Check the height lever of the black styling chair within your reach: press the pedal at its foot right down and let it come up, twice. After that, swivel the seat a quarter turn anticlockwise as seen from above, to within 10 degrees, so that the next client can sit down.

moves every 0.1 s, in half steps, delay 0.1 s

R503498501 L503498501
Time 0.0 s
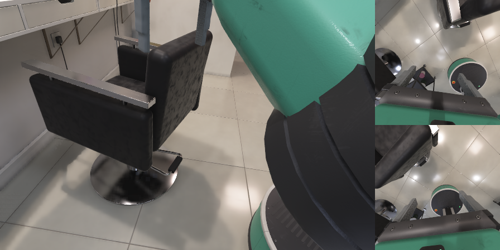C536 R566501455500600500579500562110e656458479 L497525345500600500578500562110e528511267

hold
L502502499500498500500
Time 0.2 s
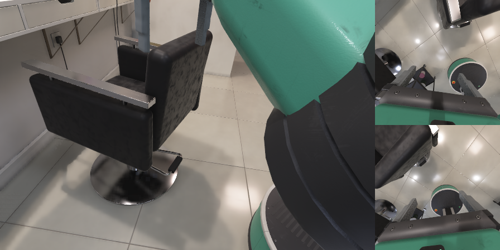C536 R566501455500600500579500562110e656458479 L497525345500600500578500562110e528510267

L502508499498496501500
L500514500498494501500
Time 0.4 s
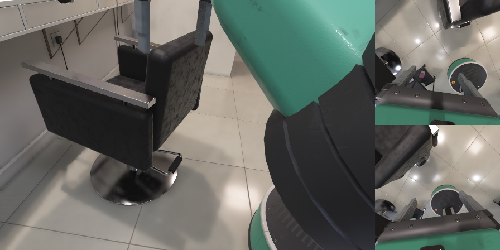C536 R566501455500600500579499562110e656458478 L497526345500600499577501563110e528511267

L498520501498492501500
L498528501497490502500e499516503
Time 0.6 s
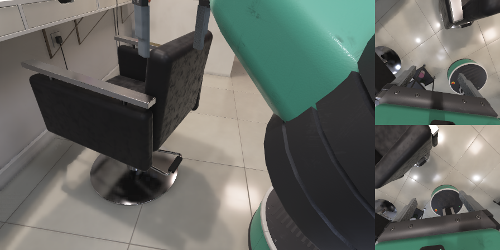C536 R566501455500600500579500562110e656458478 L497529346500600499575501566110e528512267

L499534503497488502500e499522506
L499538506497486502500e499520503
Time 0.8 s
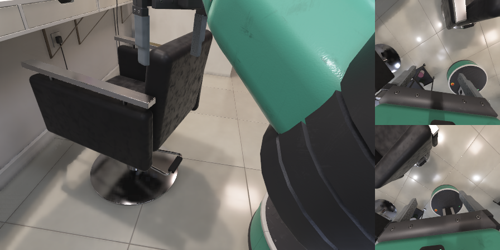C536 R566501455500600500579500562110e656458478 L496533346499600497572503569110e528514267

L499546506495484503500e499520506
L501552509494484506500e498522508
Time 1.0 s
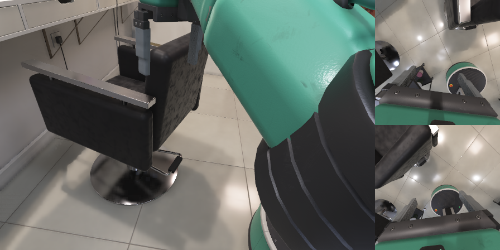C536 R566501455500600500579499562110e656458478 L496538347498600495568505573110e528517268

L503556512494484506500e498526508
L505558516496484505500e498528511
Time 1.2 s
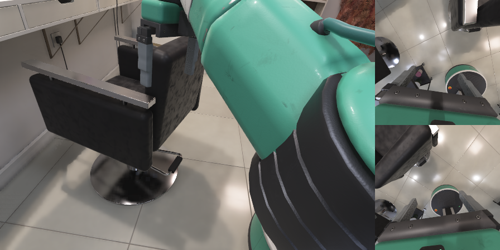C536 R566501455500600500579500562110e656458478 L496545348496600493563508577110e528520269

L506562520497484507500e497530514
L509566525497484509500e497532517
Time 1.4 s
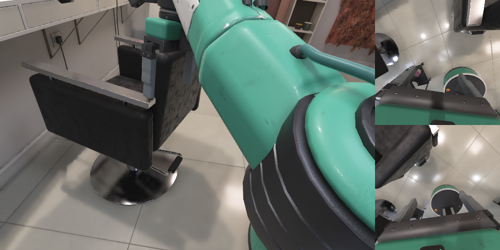C536 R566501455500600500579499562110e656458478 L496552350495599491558510581110e527523270

L514566529497484509500e494532523
L519566536497486509500
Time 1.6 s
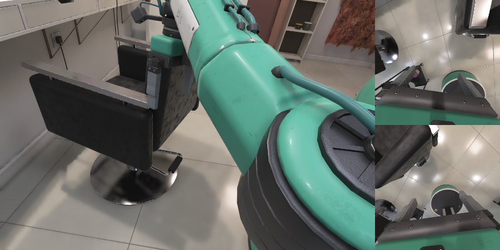C536 R566501455500600500579499562110e656458478 L498562354491599488551515585110e527527273

L522566541498488511500e492540532
L525566546499488513500e491536534
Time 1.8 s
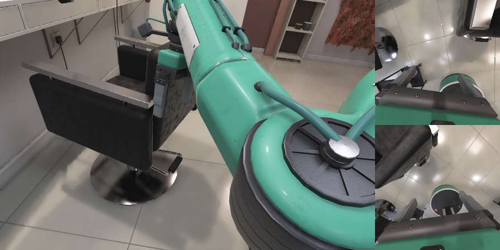C536 R566501455500600500579499562110e656458478 L499567358488598487547517587110e526531276

L528562551500490514500e489534538
L533558555503492515500e489532541
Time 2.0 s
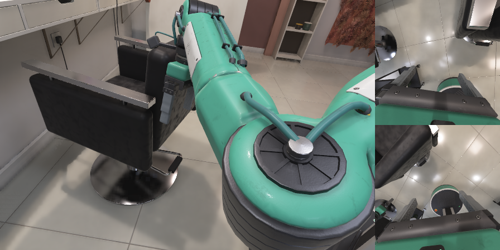C536 R566501455500600500579499562110e656458478 L502575363484598486542520588110e525535280

L537556560505494516500e488530544
L539550560506496517500e488526548
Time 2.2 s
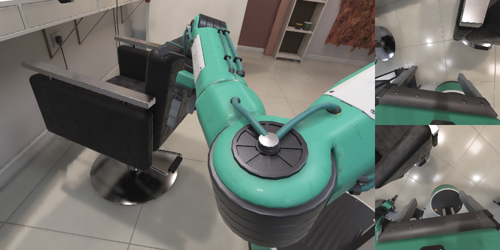C536 R566501455501600500579499562110e656458478 L506581370478597487539521590110e523538285

L543544563508498519500e488524551
L547538565509502518500e486518555
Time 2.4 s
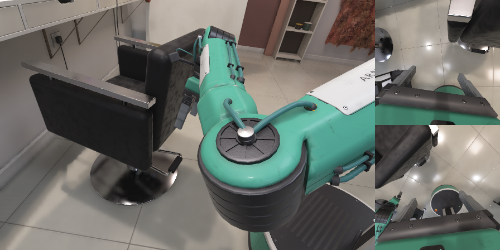C536 R566501455500600500579499562110e656458478 L510587377471595489536522591110e522541291

L547534565511504517500e486514555
L548530562512504518500e486510555
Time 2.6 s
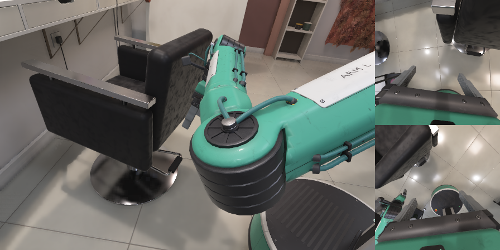C536 R566501455501600500579499562110e656458478 L515591384465593492536521591110e520542297

L549524561514504517500e485504558
L549520556515506516500e486500555
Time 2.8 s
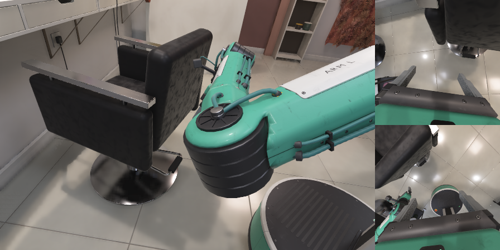C536 R566501455500600500579499562110e656458478 L522595393457590499536518592110e519543303

L548516552515508516500e486496555
L549512549515510516500e486492555
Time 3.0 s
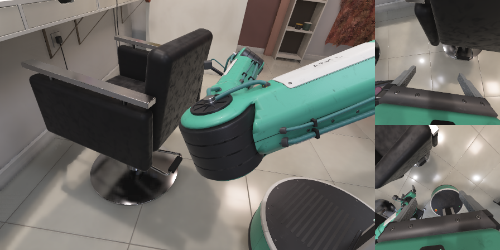C536 R566501455501600500579499562110e656458478 L525596397453588504537516591110e517542309

L546508544516510513500e488490551
L544508538515510512500e488488548
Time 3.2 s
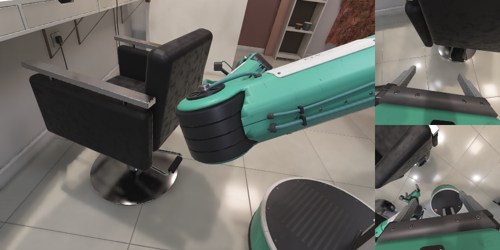C536 R566501455500600500579499562110e656458478 L530598402448585511540513591110e516541315

L541506533515510512500e489486545
L537502528517510511500e490480543
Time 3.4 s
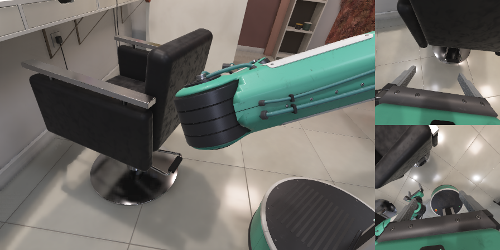C536 R566501455501600500579499562110e656458478 L535599406444581518543510590110e514540320

L535502525514510510500e489482538
L530502521512510507500e492482536
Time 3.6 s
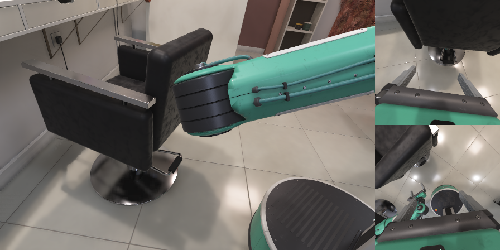C536 R566501455500600500579499562110e656458478 L538599409442578524546506589110e513538325

L527500516510510505500e494482530
L523500514509510506500e494482528
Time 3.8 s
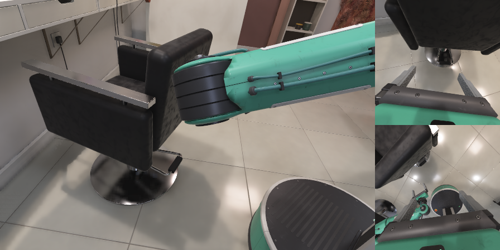C536 R566501455500600500579499562110e656458478 L542599411441575531550503587110e513536328

L520500509508508505500e496482527
L516498506508506505500e497486521
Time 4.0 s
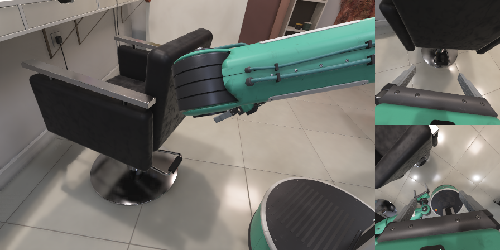C536 R566501455500600500579499562110e656458478 L543600412441573534552502585110e512534331

L513498506507504503500e497490517
L512498504504504502500e498494511
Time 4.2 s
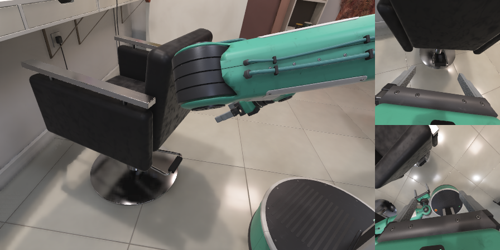C536 R566501455500600500579499562110e656458478 L545600413441572537553501585110e512533333

L508498502e498494508
L504500499501502502500e499494506
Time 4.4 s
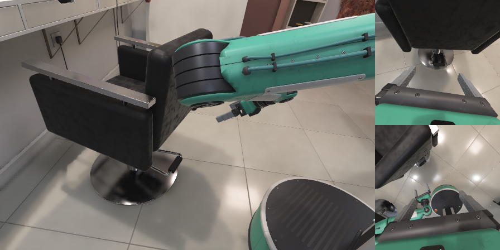C536 R566501455500600500579500562110e656458478 L545600413441571538554500584110e512532334

hold
L503498501
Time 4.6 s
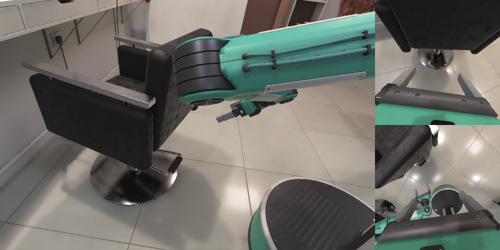C536 R566501455500600500579499562110e656458478 L545600413441571539555500584110e512532334

hold
hold
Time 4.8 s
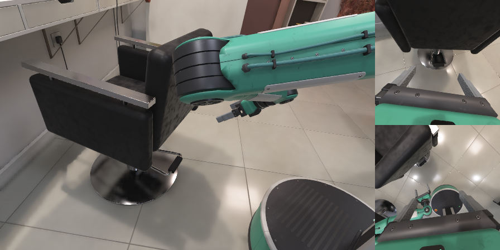C536 R566501455500600500579500562110e656458478 L546600413441571539555500584110e512532335

hold
hold
L502496499
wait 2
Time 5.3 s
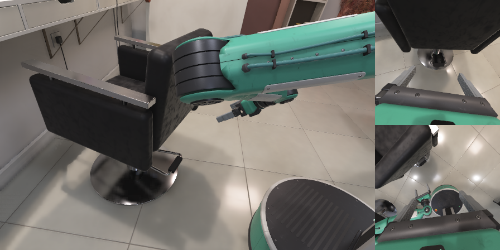C536 R566501455500600500579500562110e656458478 L546599413441571539555500584110e512532334

hold
R504500499 L503500501
R504506499e497512499 L503506501e500508500
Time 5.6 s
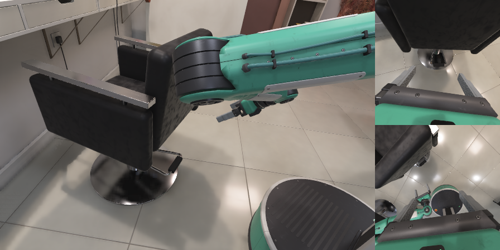C536 R566501455500600500579500562110e656458478 L546600413441571539555500584110e512532334

R503514498e497520499 L502514499e500516500
R502522499e497528499 L502520499e500522500
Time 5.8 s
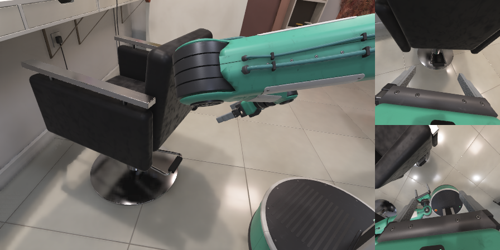C536 R566503455500600500579500562110e656460478 L546601413441571539555500584110e512534334

R502528499e497534499 L502528499e500530500
R503536501e497540499 L503534501e500538500
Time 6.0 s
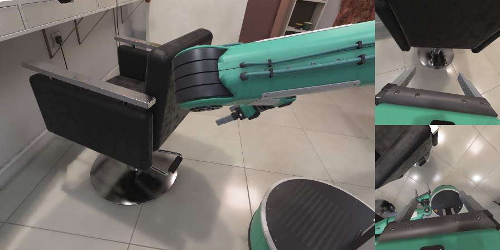C536 R566508455500600500579500562110e656463478 L546606413441571539555500584110e512537334

R503542501e498544501 L503542501e500542500
R504546499e499546503 L502548499e501544502
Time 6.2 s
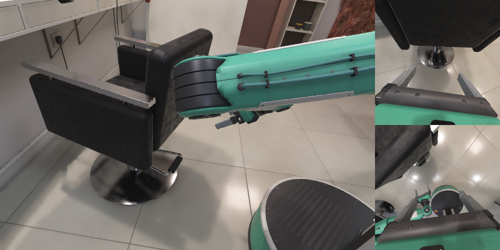C536 R566511455500600500579500562110e656468479 L546609413441571539555500584110e512542334

R504546499e498546501 L502546499e500544500
R502542499e497546499 L502542499e500544500
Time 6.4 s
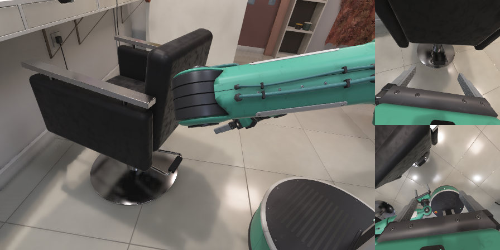C536 R566518455501600500579499562110e656473479 L546616413441571539555500584110e512547335

R502538499e497544499 L502538499e500540500
R502538499e497542499 L502538499e500540500
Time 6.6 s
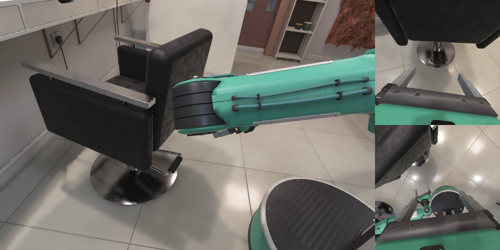C536 R566523455500600500579499562110e656478479 L546621413441571539555500584110e512551334

R503538501e498542501 L503536501e500540500
R504536499e498542501 L503536501e500538500
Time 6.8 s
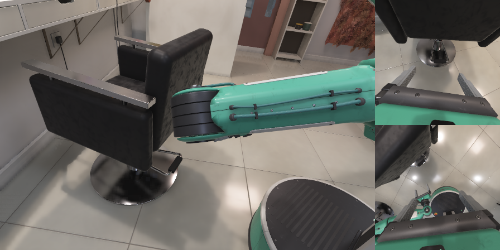C536 R566527455500600500579500562110e656482479 L546625413441571539555500584110e512556334

R504534499e497540499 L502534499e500536500
R502534499e497540499 L500534500e500536500
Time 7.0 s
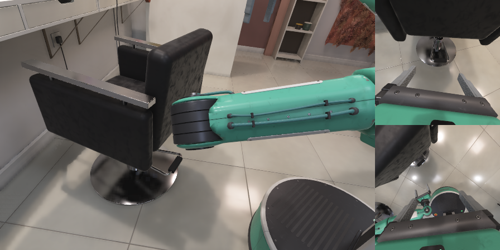C536 R566530455500600500579499562110e656486479 L546628413441571539555500584110e512560334

R502534499e497540499 L500534500e500536500
R503534501e497540499 L503536501e500536500
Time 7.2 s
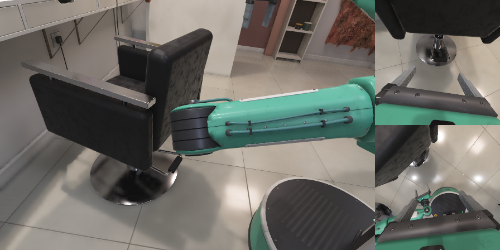C536 R566535455500600500579499562110e656490479 L546633413441571539555500584110e512564334

R503536501e498540501 L503536501e500538500
R502532499e499538498 L502532499e500534500
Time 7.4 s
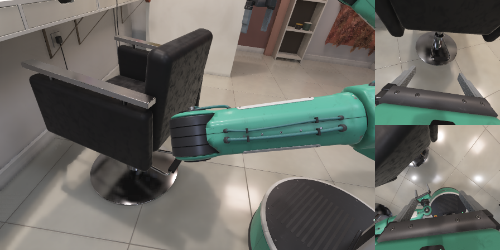C536 R566539455500600500579500562110e656494479 L546638413441571539555500584110e512568334

R503532498e499538498 L502532499e498534501
R503538498e498542501 L502538499e500540500
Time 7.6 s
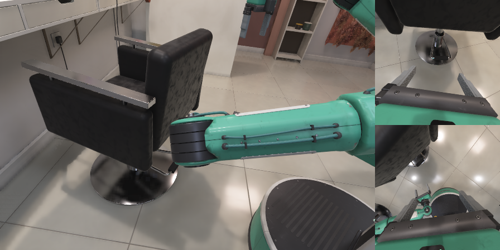C536 R566543455500600500579500562110e656498479 L546642413441571539555500584110e512572335

R503536501e498540501 L500534500e500538500
R503534501e497540499 L500532500e500536500
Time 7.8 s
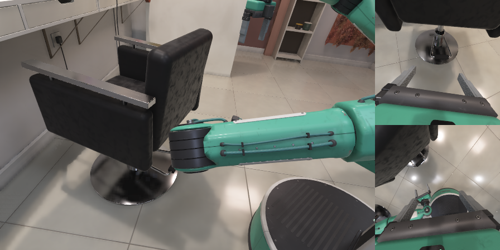C536 R566547455500600500579500562110e656503479 L546645413441571539555500584110e512576334

R503536501e497540499 L503536501e500538500
R502536499e497540499 L503536501e500538500
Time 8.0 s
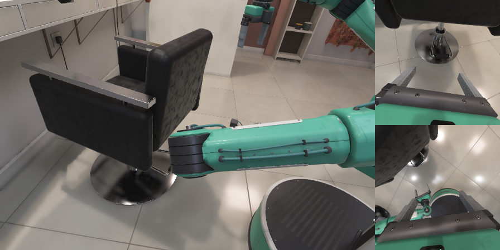C536 R566551455500600500579499562110e656507479 L546649413441571539555500584110e512581334

R502532499e497538499 L500532500e498534501
R502534499e497540499 L502536499e500536500
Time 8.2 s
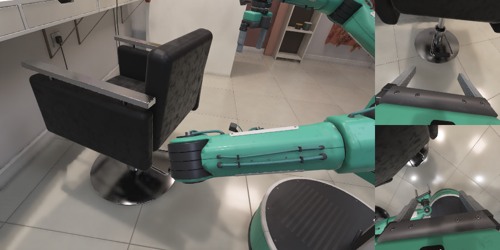C536 R566556455500600500579500562110e656511479 L546654413441571539555500584110e512584334

R503536501e498540501 L502536499e500538500
R503534501e500538500 L500532500e500536500
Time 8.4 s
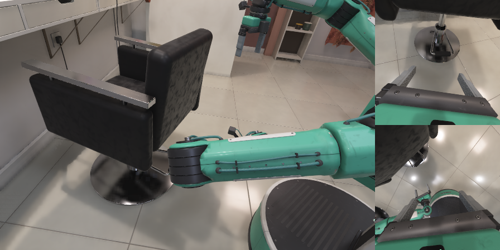C536 R566560455500600500579500562110e656515479 L546658413441571539555500584110e512589334

R504534499e499540498 L500534500e500536500
R502538499e497542499 L502538499e500540500
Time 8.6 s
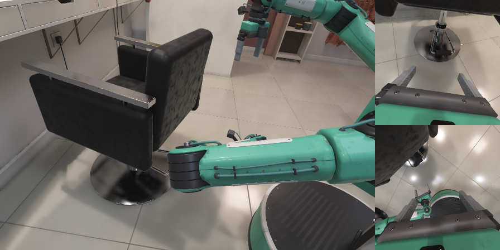C536 R566563455500600500579500562110e656519479 L546661413441571539555500584110e512593334

R502538499e497542499 L503538501e500540500
R503534501e497540499 L503534501e500538500
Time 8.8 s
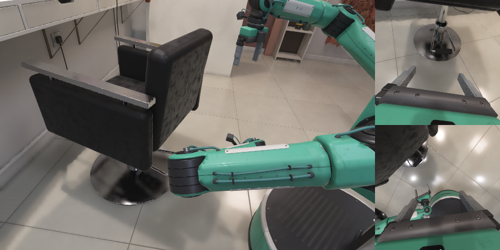C536 R566567455500600500579500562110e656523479 L546665413441571539555500584110e512597334

R503536501e498542501 L502536499e500538500
R502536499e498542501 L500536500e500538500
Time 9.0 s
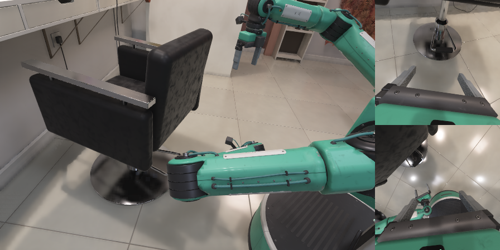C536 R566571455500600500579500562110e656528479 L546670413441571539555500584110e512601334

R502536499e497540499 L500536500e500536500
R502534499e499538498 L502534499e500536500
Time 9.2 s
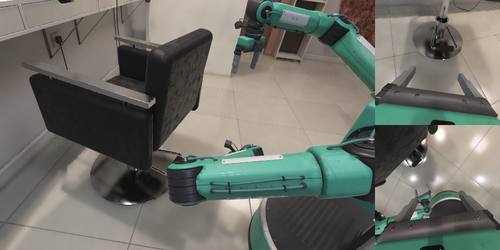C536 R566576455500600500579500562110e656532479 L546674413441571539555500584110e512606334

R503528501e499536498 L502528499e498534501
R503520501e498532497 L500520500e497528499
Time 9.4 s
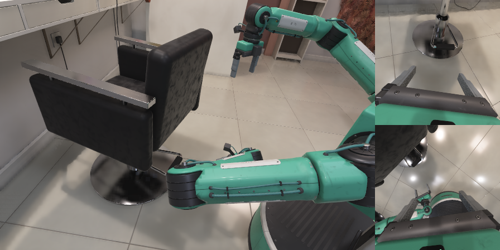C536 R566579455500600500579500562110e656535479 L546677413441571539555500584110e512609334

R503514501e499522498 L500512500e497518499
R502506499e497512499 L501506502
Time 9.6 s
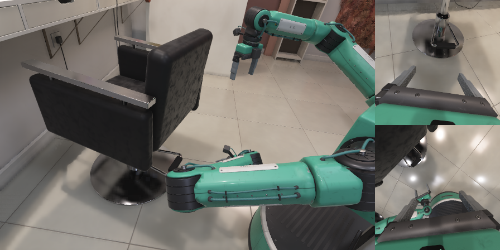C536 R566581455500600500579500562110e656538478 L546679413441571539555500584110e512611334

L503500501500500500500
L502500499
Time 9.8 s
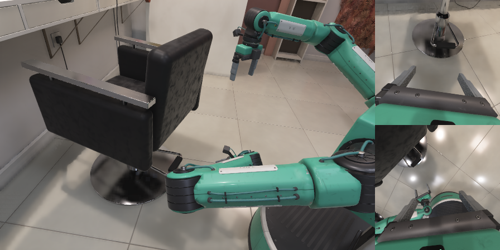C536 R566581455500600500579500562110e656538478 L546679413441571539555500584110e512612335

hold
hold
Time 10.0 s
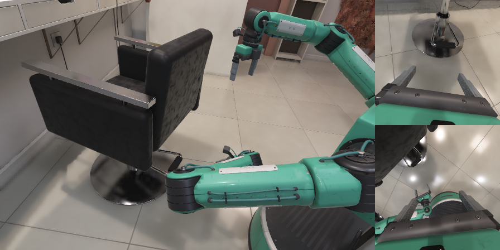C536 R566581455500600500579500562110e655538478 L546679413441571539555500584110e512612334

L484504515500498500460
L467510534500496500460
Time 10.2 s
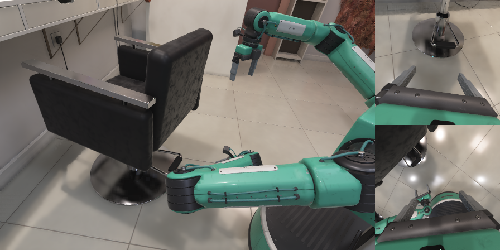C536 R566581455500600500579500562110e655538478 L544680414441571538554500584106e512612335

L449516550500494500460e500496519
L438522559500494500460e500492526
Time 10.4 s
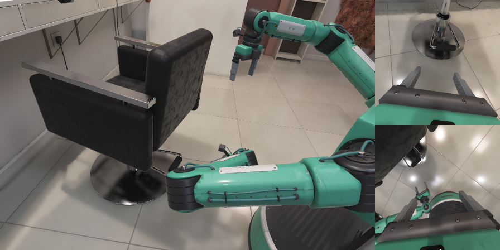C536 R566581455500600500579499562110e656538478 L537682421440571537552500586057e512611336

L433524565500494500460
L433526565500494500460
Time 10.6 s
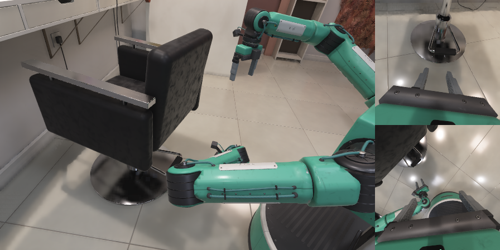C536 R566581455500600500579499562110e655538478 L529686429439571535550500587017e512611340

L436528563500492500473e507510533
L435530562500492500500e510508541
